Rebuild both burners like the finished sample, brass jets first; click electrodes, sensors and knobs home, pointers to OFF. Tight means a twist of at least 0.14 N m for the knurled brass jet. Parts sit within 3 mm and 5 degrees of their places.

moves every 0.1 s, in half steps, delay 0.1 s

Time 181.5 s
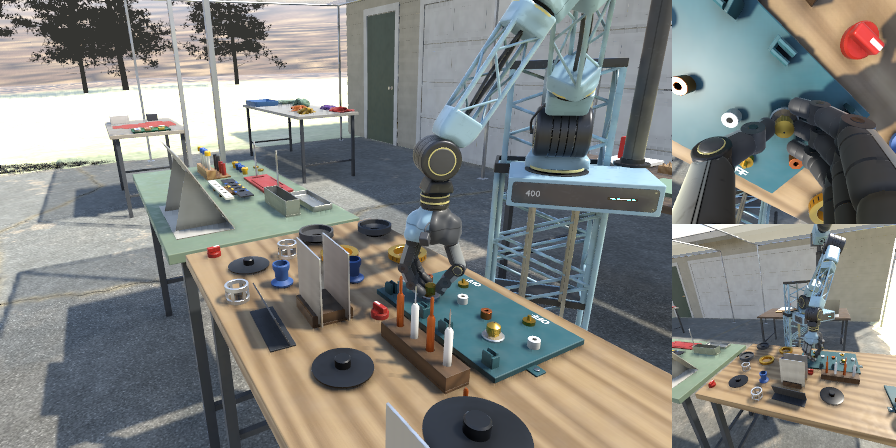C519 R549614473500600499414501550019t500478675i530514676m500520678r470516677e618453484

R499500504500598500500t500505498i500501500m500494498r500501500
R499502502500596500500r500501500
R499502502502594501500
R501500503502594501500t500508498m500494498
R501500503500592500500t500510497i500498500m500492498r500498500
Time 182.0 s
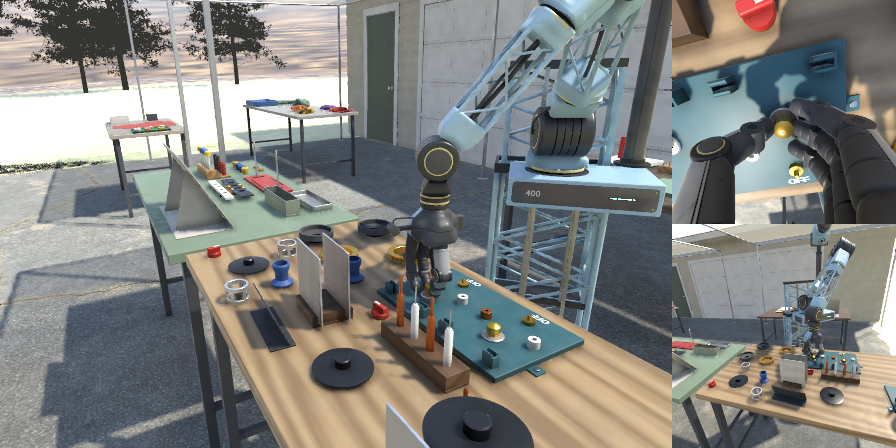C519 R549614473500600500488500599019t500477675i530515677m500520678r470517677e627460473

R499500502500590500500t500511496i500498499r500498499e531534463
R500502504500590500500
R501502503500590500500t500508497m500493498
R500500504500590500500t500506498i500501501r500501501
R500500504500588500500t500505499i500502501r500502501e527538468
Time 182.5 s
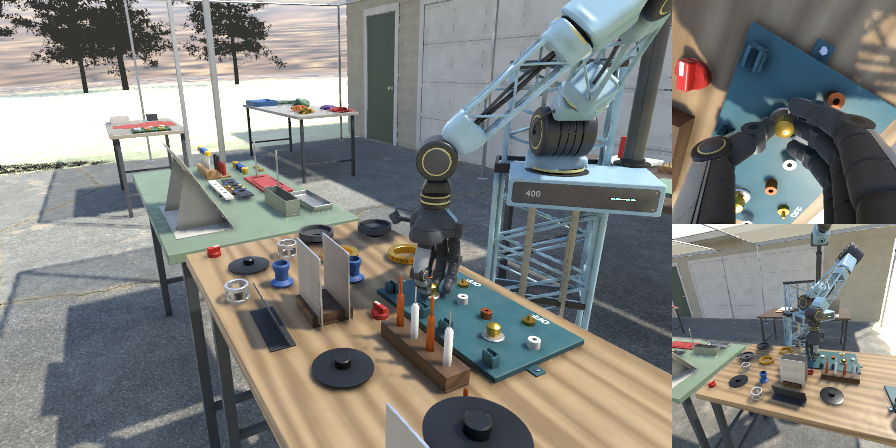C519 R549614473500600499568500574019t500478675i530513676m500520679r470515676e635469463

R503502503500578500500t500503499i500501500m500497499r500501500
R501502503500564500500t500501500i500499499m500499500r500499499
R501502503500528500500t500500499i500499499m500501500r500499499
R501502503503480499500i500501500m500501500r500501500
R501500503503444499500t500499500m500501500
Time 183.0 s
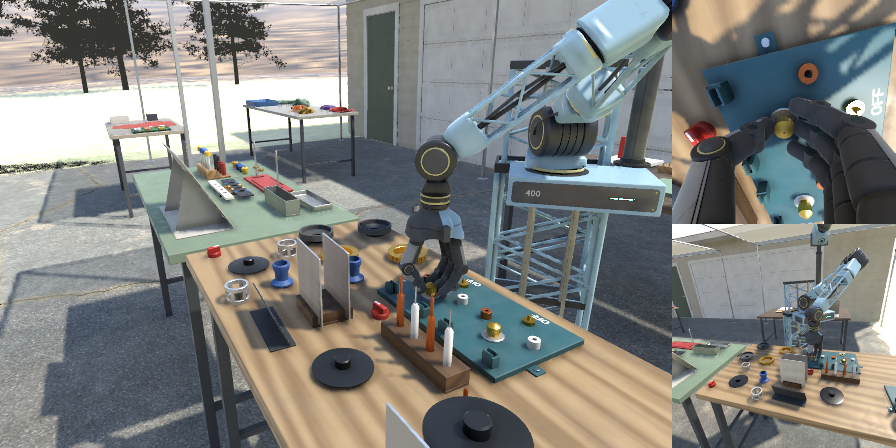C519 R549614473500600499598501522021t500477676i530514676m500521679r470515676e640476457

R501500503500422500500t500499500i500503500m500502500r500503500
R502500501498412499500t500495500i500507501m500506500r500506501e476466529
R500500500500412500500t500494499i500509501m500505499r500507501
R500500500500412500500t500494499i500508501r500507501
R500498500500410500500t500498500i500506501r500505501
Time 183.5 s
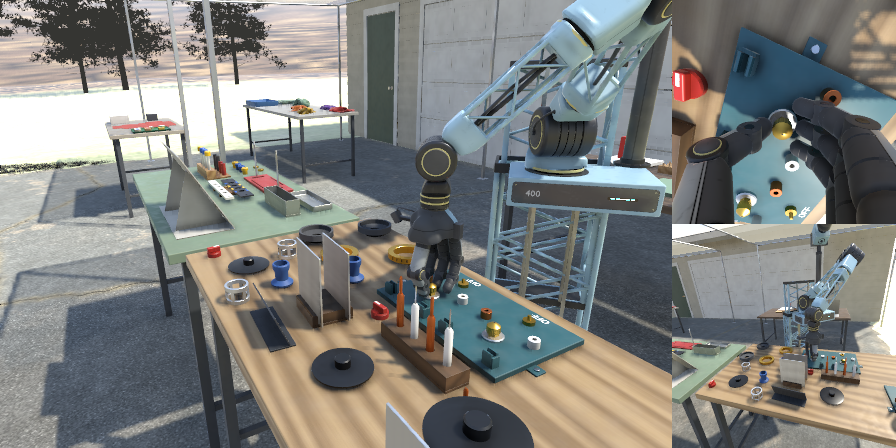C519 R549614474500600500561500579030t500472676i530520677m500526679r470521677e635468464

R499498502500410500500t500501501
R500500500500408500500r500502501e471472532
R500500500501406498500
R500500500501404498500
R498498499500404500500
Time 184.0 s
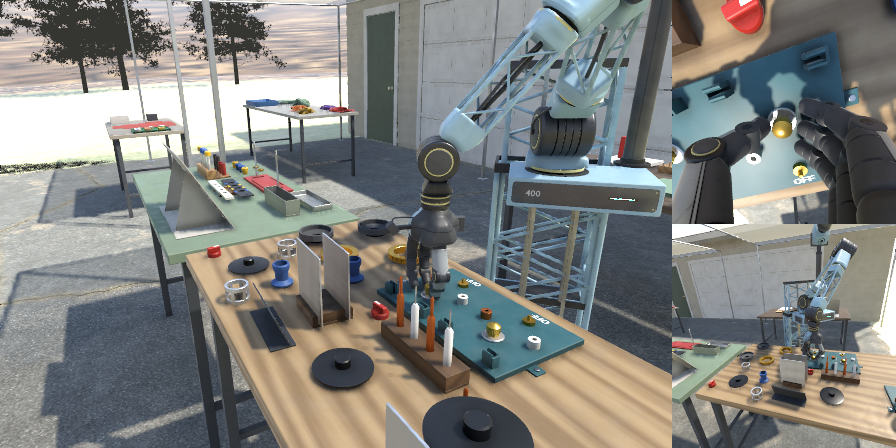C519 R549614474500600500479500598032t500471676i530526678m500527678r470526678e627460473

R500498500500404500500
R500500500500404500500
R500500500498402499500
R500498500499400497500
R500498500501398498500e470484536
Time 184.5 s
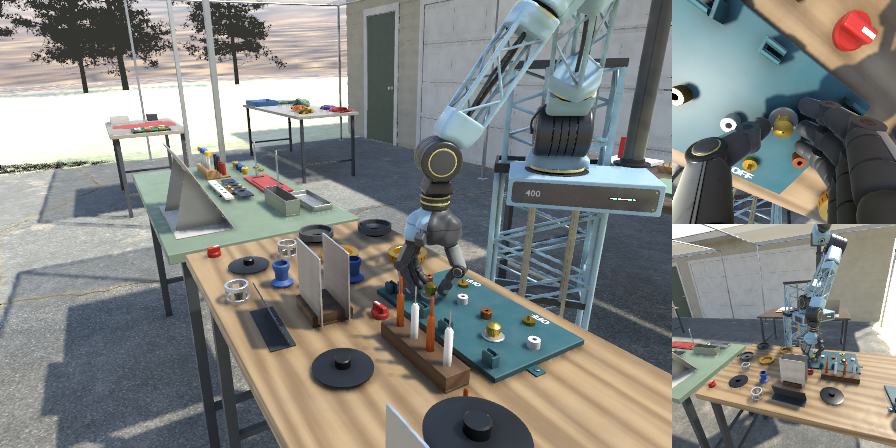C519 R549614474499600500409500542032t500471676i530526678m500527678r470526678e617452485

R500500500500396500500
R500500500500394500500
R499498502500394500500
R501500498500394500500
R501500498501392498500
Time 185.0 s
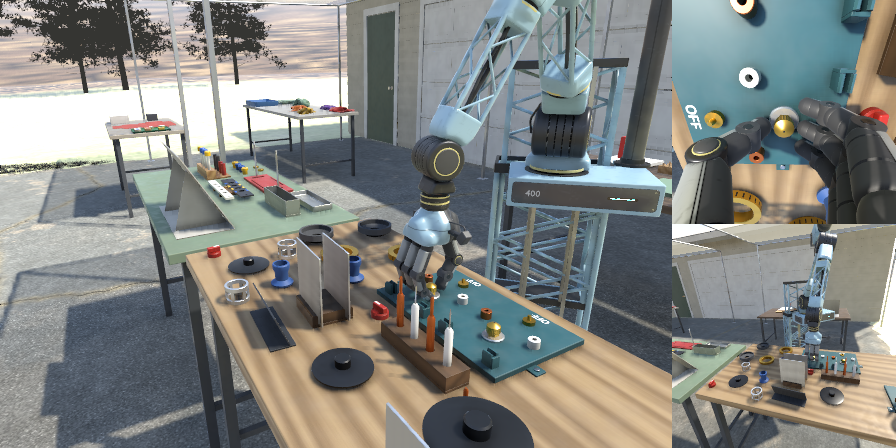C519 R549614474499600500415499447032t500472676i530526678m500527678r470526678e608448495

R500500500501390498500
R500498500501390498500e467492537
R502500501498390499500
R500500500498390499500
R499500502500390500500
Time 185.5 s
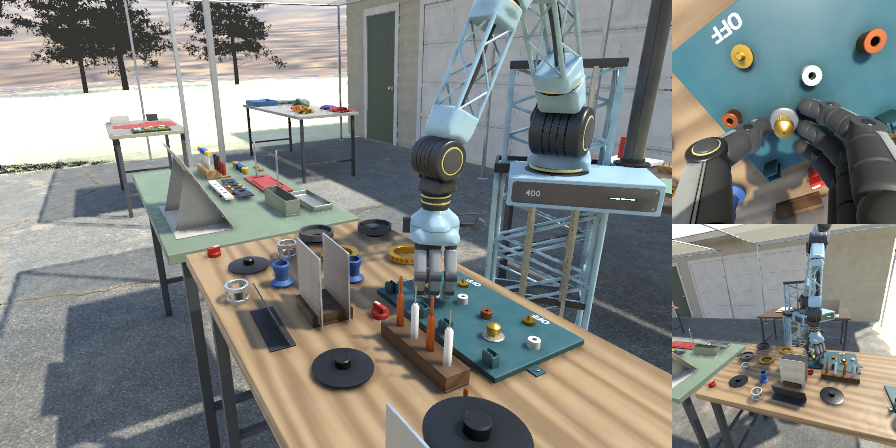C519 R549614473499600500502500400032t500472676i530526678m500527678r470526678e599446506

R500500500500390500500e473500532
R500500500501390498500
R500500500501390498500
R500500500500390500500
R500500500500390500500
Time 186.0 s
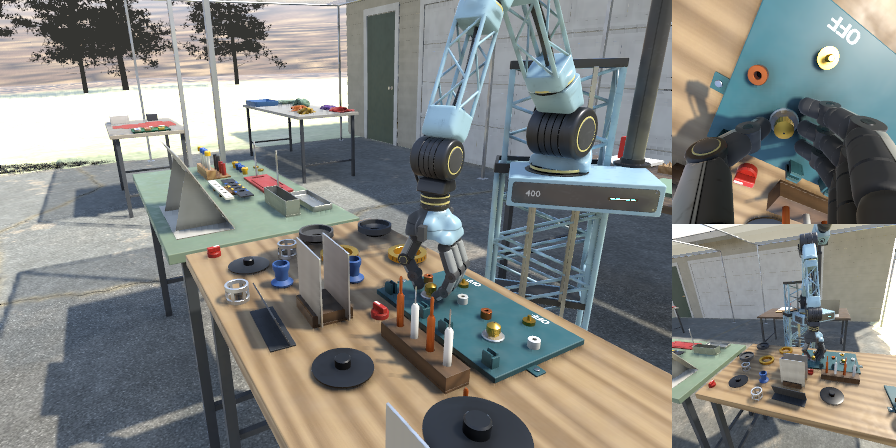C519 R549614474500600500588500452032t500472676i530526678m500527678r470526678e591446516

R500500500500392500500
R499500502500398500500t500503500i500498500m500498500r500498500
R501498503500418500500t500507500i500495500m500494500r500494500
R500498500498444499500t500510500i500492500m500491500r500491500
R501500498498472499500t500506500i500490500m500489500r500489500
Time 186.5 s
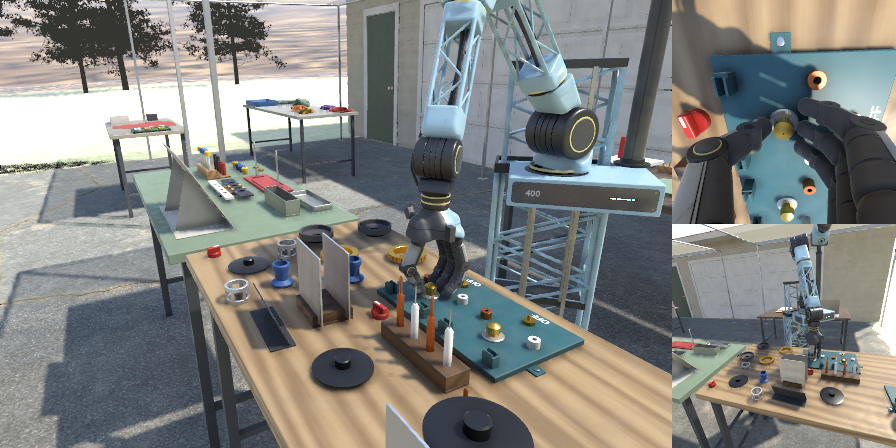C519 R549614474499600500590501544028t500474676i530524678m500525678r470524678e582447526

Rt500500499i500496500m500495500r500495500
Rt500499499i500496500m500500499r500495500
Rt500506498i500500499m500497499r500499500
R500500500500508500500t500513496i500497499m500494498r500497498
R500500500500528500500t500520493i500494498m500489497r500494497
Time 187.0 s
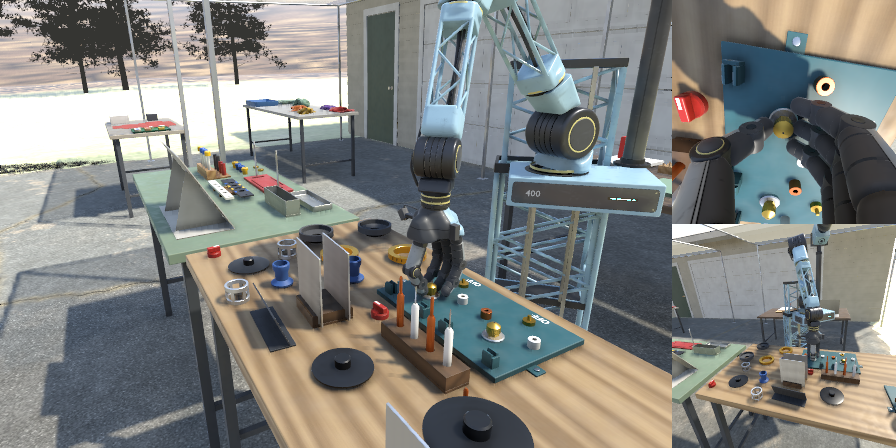C519 R549614474499600499584501554021t500477676i530516677m500521679r470514678e581447528

R502500501500554500500t500524490i500491497m500486495r500491496
R502500501501584498500m500485495e529492464
R504500501501604498500m500484494
R506500500502610501500
R506500502502612501500t500520492
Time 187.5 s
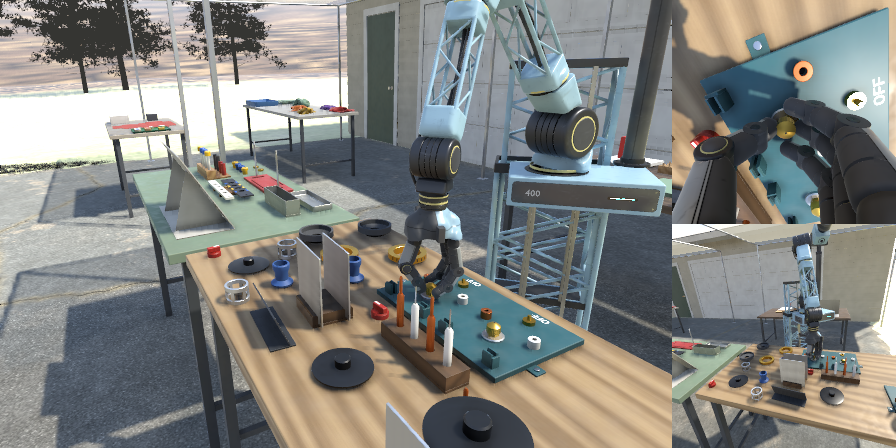C519 R548614473500600500600500499018t500481675i530507674m500522679r470506674e586446521

R506500500500614500500m500483494
R504500500500614500500
R504500500502612501500
R505500498502612501500
R503500497499612502500
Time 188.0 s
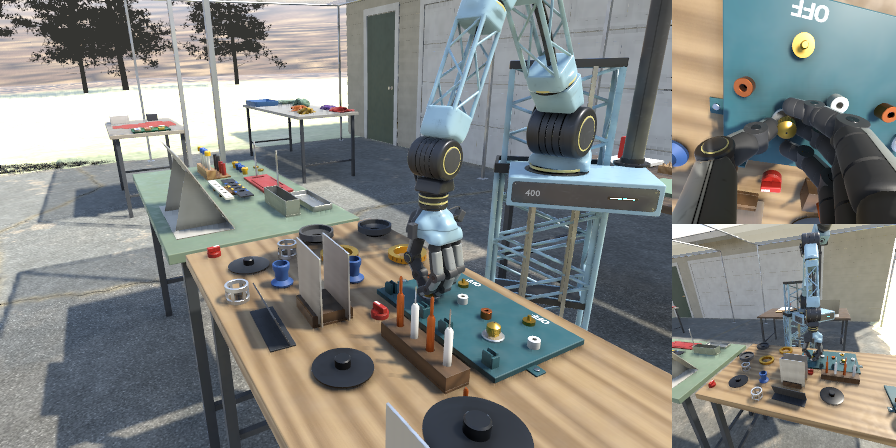C519 R549614474500600500540500408018t500482675i530507674m500522679r470505674e596446509

R501500496499612502500
R501500496502612501500
R500500496502612501500e542510450
R500500496500612500500
R497500497499612502500
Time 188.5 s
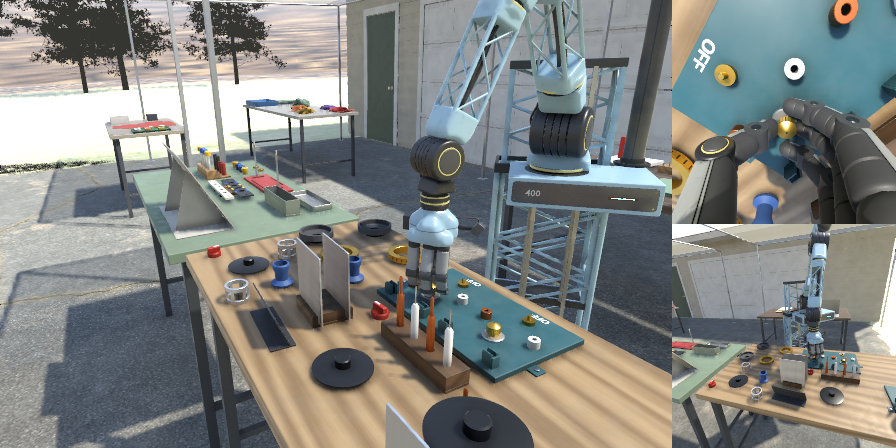C519 R549614474500600500450500413018t500482675i530507674m500523679r470505674e604447501

R497500497502610501500
R497500497502608501500
R494500498499608502500
R494500500499608502500e539520453
R493500502502606501500
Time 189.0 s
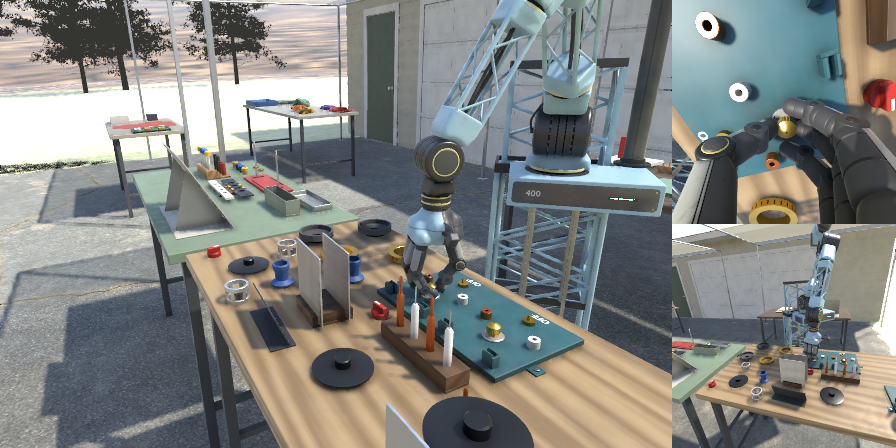C519 R550614473500600499400500497017t500482675i530507674m500522679r470505674e613450490

R493500502502604501500
R495500502500602500500
R494500504500600500500
R494500504500598500500
R495500507501598503500
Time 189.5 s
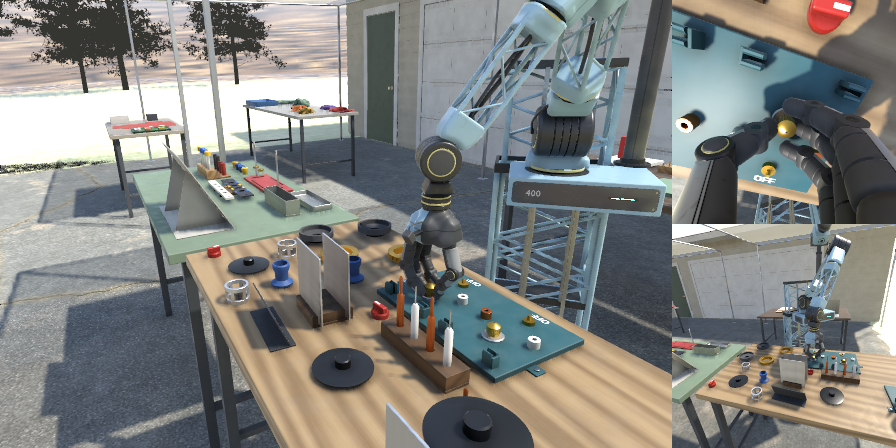C519 R550614473500600500440501580017t500481676i530507674m500522679r470505674e623456478

R495500507502598501500
R497500507500598500500e535536458
R499500508500596500500t500519492m500482494
R499500508500594500500
R499500508500592500500
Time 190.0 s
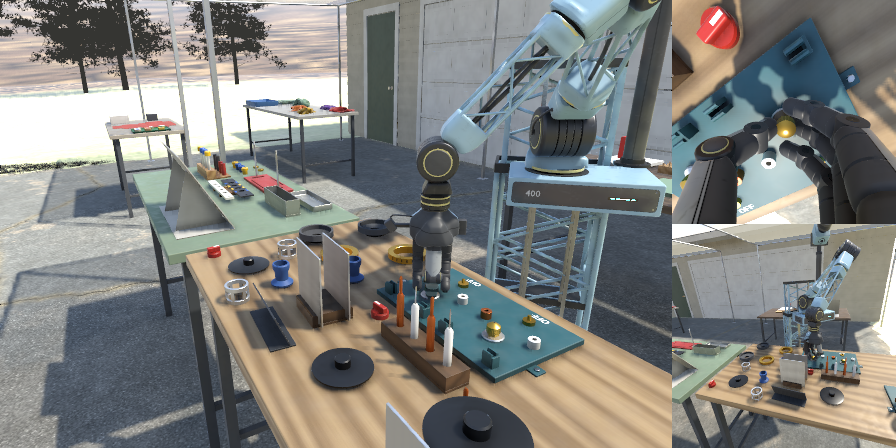C519 R549614473500600500525500597017t500481676i530507674m500522679r470505674e632464467

R501500509502590501500
R502502507502590501500
R503500508500590500500m500483494e527538468
R503500508500580500500
R504500506500566500500
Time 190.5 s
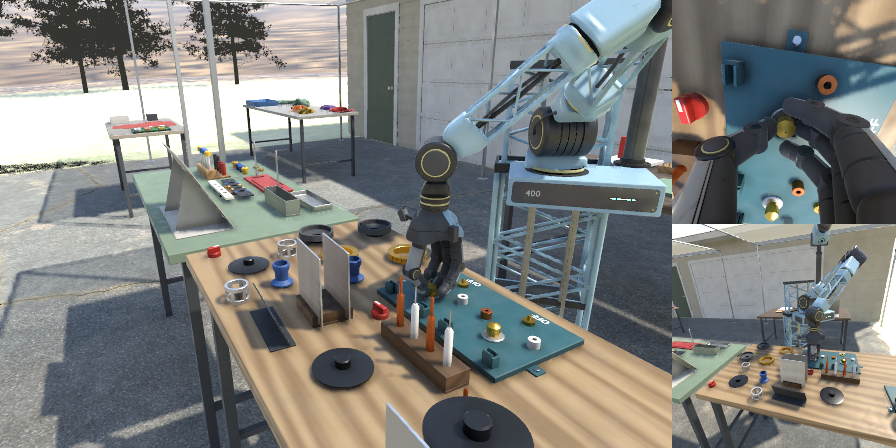C519 R549614473500600500589500546017t500481676i530507674m500521678r470505674e638473459

R505500504500540500500
R500500500500500500500
hold
R501500503
hold
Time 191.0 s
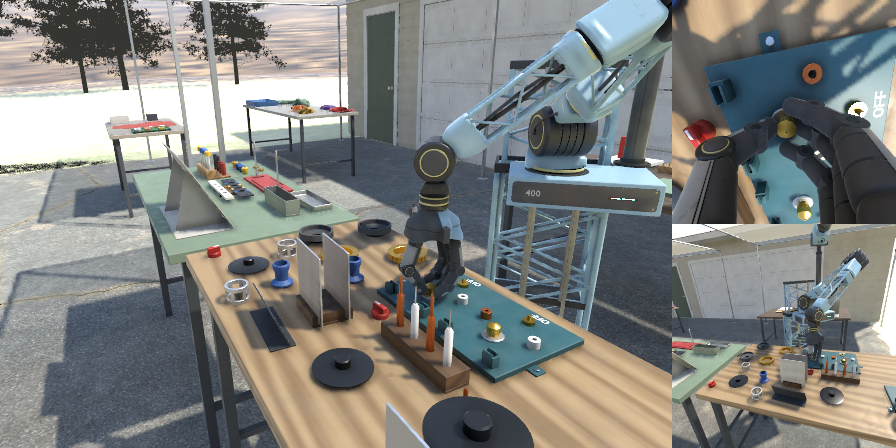C519 R548614473500600500597500524018t500481676i530507674m500523679r470505674e640476457

hold
R500500500500500500500
hold
hold
hold
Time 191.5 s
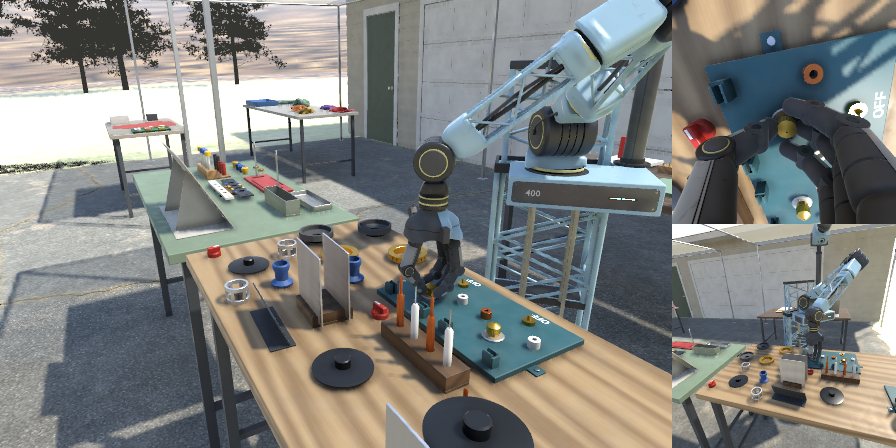C519 R548614473500600500597499525018t500482676i530507674m500523679r470505674e640476457

hold
R500500500500500500500
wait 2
Rt500517492m500480493
Rt500512495m500487496
Rt500503499m500497499
Rt500499500i500501500m500501500r500501500
hold
Rt500499500i500502500r500502500
Ri500502500m500501500r500502500
Rt500497499i500504500m500503499r500504500
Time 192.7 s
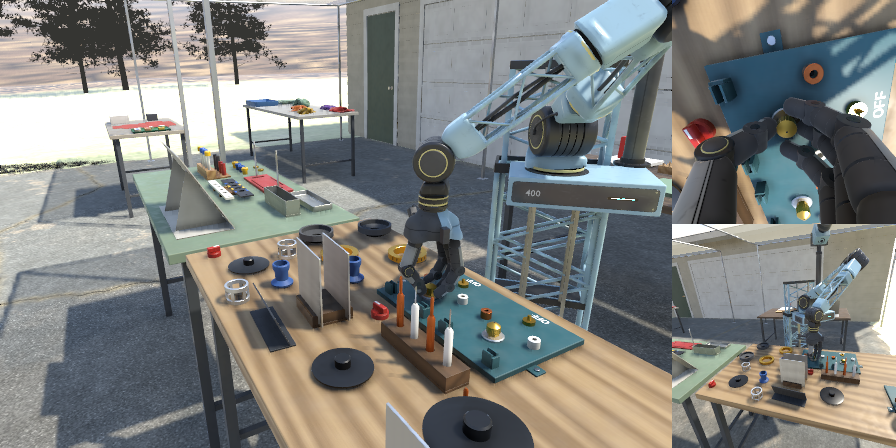C519 R548614473501600500597499525022t500480676i530508674m500525679r470507674e639476457

Rt500492499i500512502m500507499r500513502
Rt500490499i500514503m500505499r500515503
Rt500494500i500512503m500502500r500513503
Rt500498500i500507502m500498500r500508502
Ri500504501m500497500
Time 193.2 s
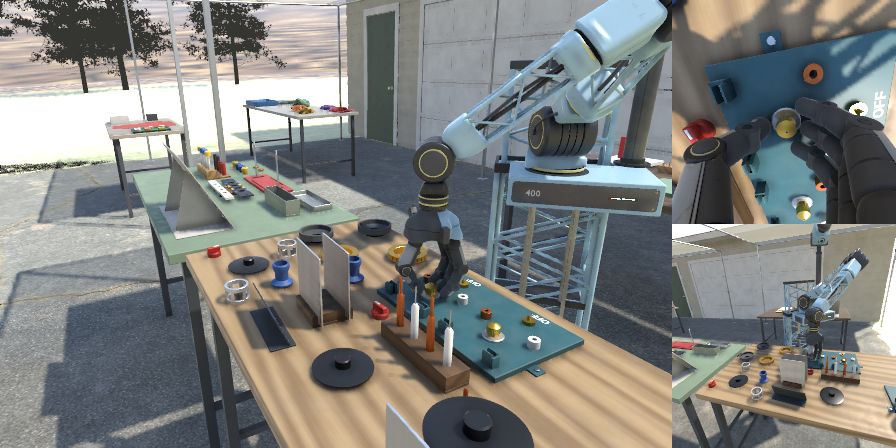C519 R548614473501600500597499525036t500471675i530523677m500530678r470522677e640476457

R500494500t500497501i500506501m500501500r500506501
R501478503499502502500m500501500r500506501
R504464501t500497500m500501500
R505456498500494500500i500502500
R507460488500478500500t500502500i500498500m500497500r500498500
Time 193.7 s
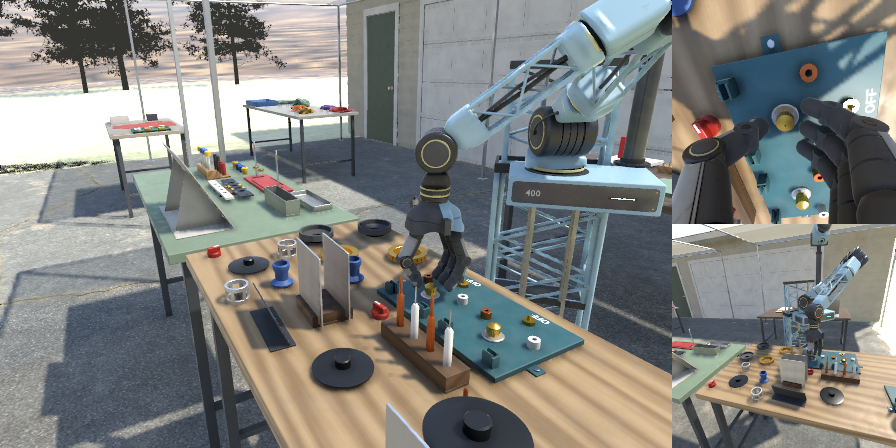C519 R549609473500600500597500525037t500469676i530529678m500530678r470529678e642474458

R513478477500456500500t500504499m500498499
R519494467501434498500t500501500i500499500m500499500r500499500
R523500455501414498500t500502500i500498500m500499500r500499500e505474521
R527500450500402500500t500509498i500495499m500495499r500495499e506472524
R531500447500396500500t500501500i500499500m500499500r500499500
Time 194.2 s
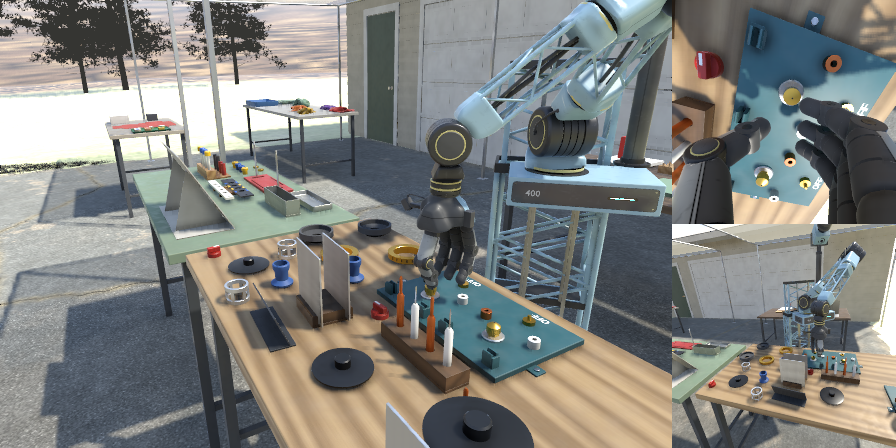C519 R553605464500600500567500574033t500471676i530527678m500528678r470527678e645466464

R531500446500396500500t500499500i500501500
R529500447500396500500t500496501
R531498447498396499500
R529498447498396499500
R529500447498396499500e488482519
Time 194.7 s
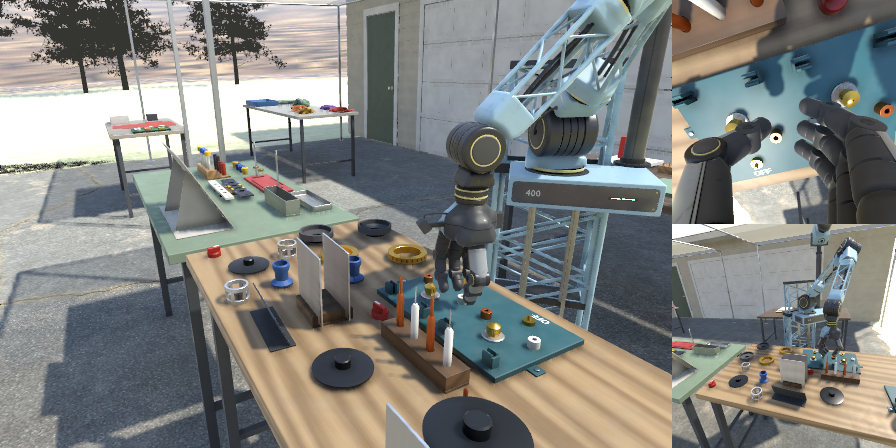C519 R561605450500600500475500597031t500472676i530526678m500527678r470526678e643458472

R531500446501396498500e488486515
R531500447500398500500e484488515
R524498453498410499500
R520500463498426499500
R514502473500448500500
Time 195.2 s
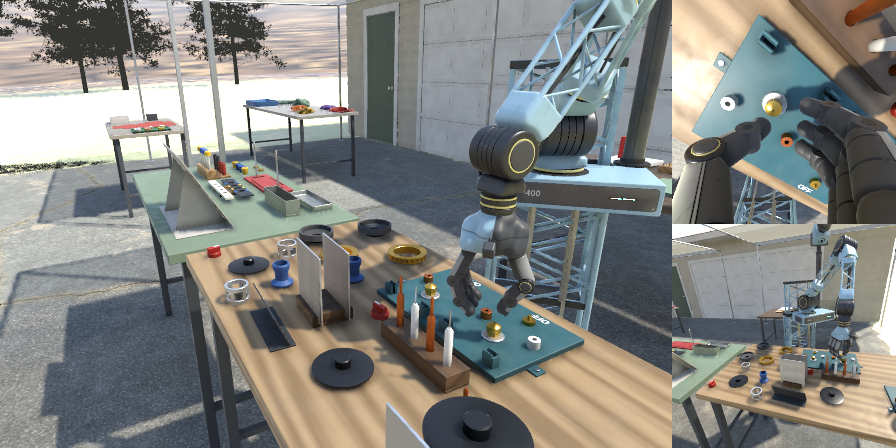C519 R569605436500600500408500539032t500472676i530526678m500527678r470526678e640454476

R508504484500470500500
R505510493
R500514500498498499500
R499510502
hold
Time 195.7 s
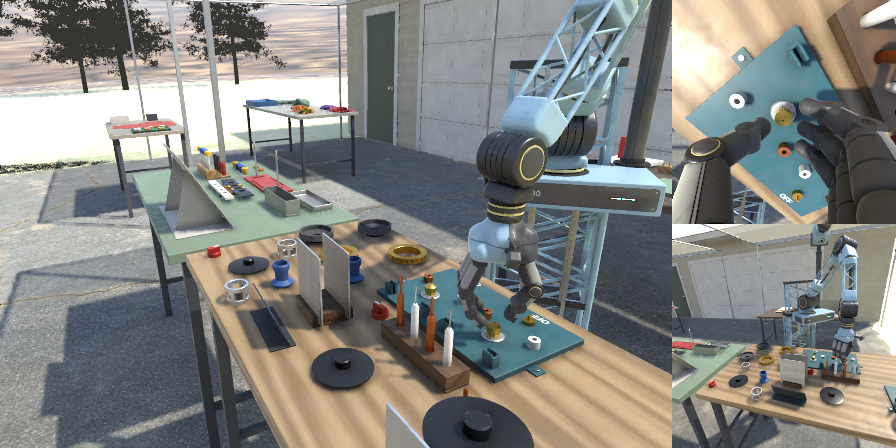C519 R570607433500600500402500520032t500472676i530526678m500527678r470526678e638454476

hold
R503506499
R501514498
R500524500
R500530500
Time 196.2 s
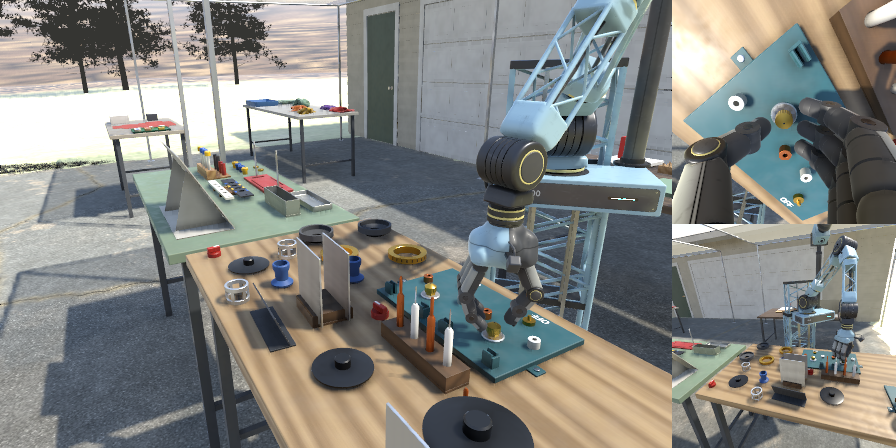C519 R571609433500600499402500520032t500472676i530526678m500527678r470526678e637455476

R500526500
R500516500500498500500
hold
R500502500500500500500
hold
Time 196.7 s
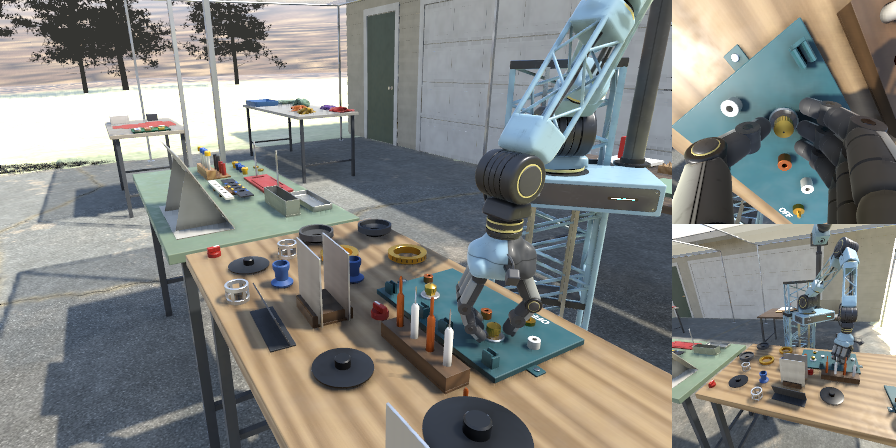C519 R571614433500600500402500519032t500472676i530526678m500527678r470526678e635458473

Rt500503500i500497500m500497500r500497500
Rt500507500i500493500m500494500r500493500
Rt500510500i500490500m500490500r500490500
Rt500510500i500490500m500489500r500490500
Rt500504498i500499499m500499499r500499499
Rt500511495i500497498m500495497r500498498
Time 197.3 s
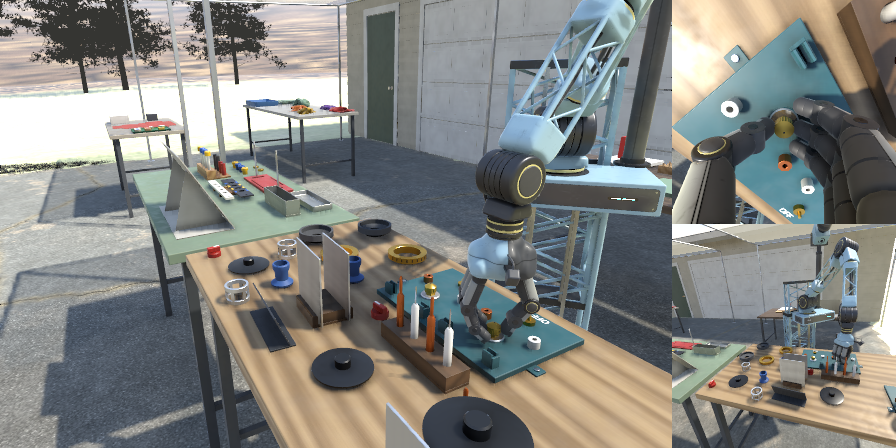C519 R571614432500600500402500519020t500478676i530518678m500521679r470517678e635458473

Rt500519491i500495497m500491496r500495497
Rt500519491i500493497m500489496r500493497
Rt500519492i500493498m500487496r500493498
Rm500485496
hold
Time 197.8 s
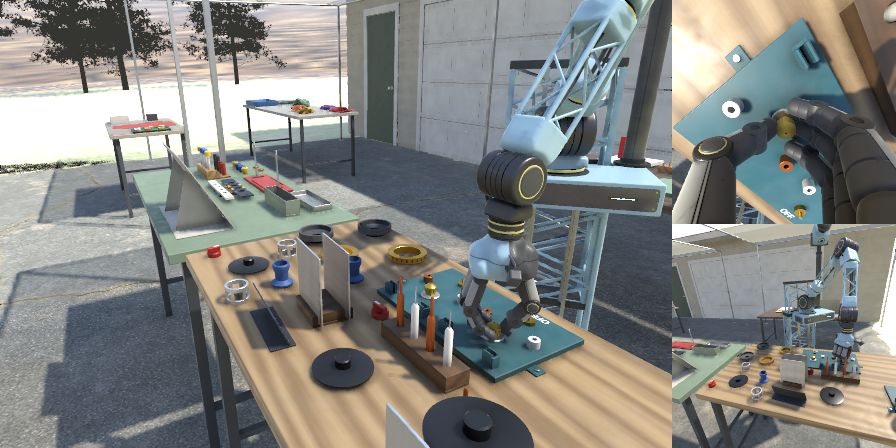C519 R571614432500600500402500519018t500481675i530511675m500522678r470511675e635458473

hold
R496498500500506500500m500485495r500499500
R496498500500510500500
R496498500500516500500
R495498502498522499500
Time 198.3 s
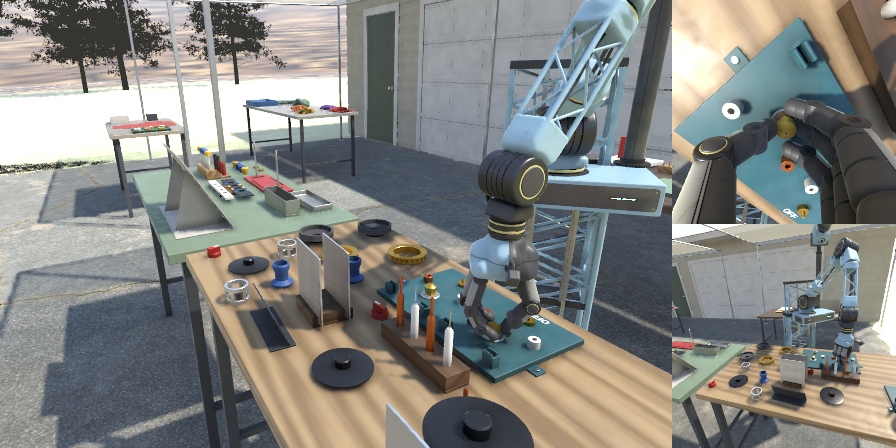C519 R571614432499600500403500523018t500481675i530508674m500522678r470508674e636458472

R495498502498524499500m500485495
R496498500500524500500
R496498500500526500500
R496498500500524500500
R495498502501518498500
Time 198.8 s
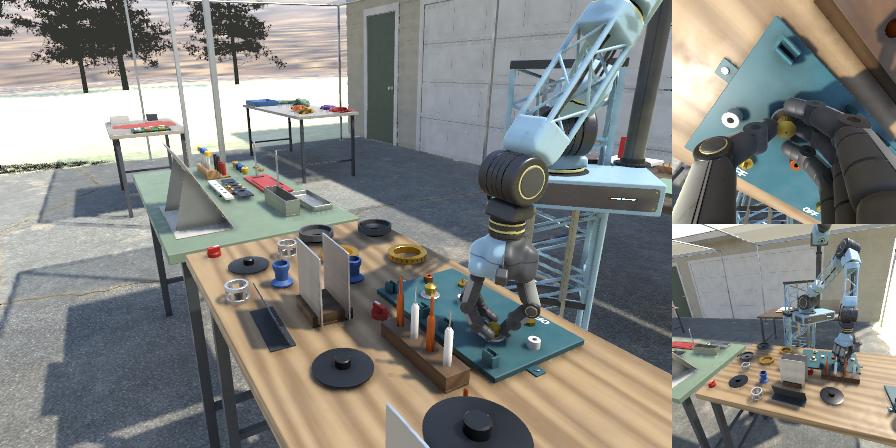C519 R571614432499600500410499543017t500481675i530508674m500522678r470508674e638459471

R495498502501514498500
R496498500498512499500
R500500500500498500500
hold
hold
